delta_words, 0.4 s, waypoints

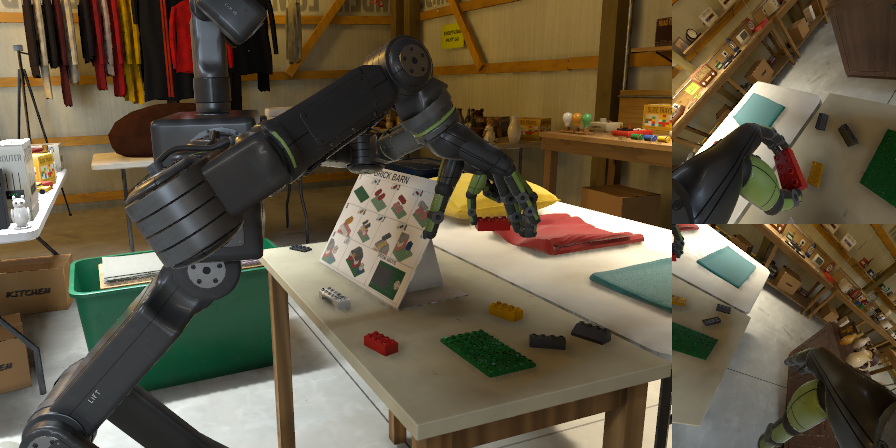R 173 186 742, 0 100 0, 99 0 10, 96, tips 15 -12 123, 21 106 124, 4 106 125, -13 107 122, -28 104 102. L 307 279 1180, 0 100 0, -100 0 5, 57, tips 15 -12 124, 24 -84 125, 6 -84 125, -10 -43 56, -22 -42 51. Base. Camera 496, -1 23 97, 100 3 0

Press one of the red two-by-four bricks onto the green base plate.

R right 0 L left 58 down 116 near 94 ccw 22 close 15t503464492i499517498m500518496r500501500l500500500 B500500500
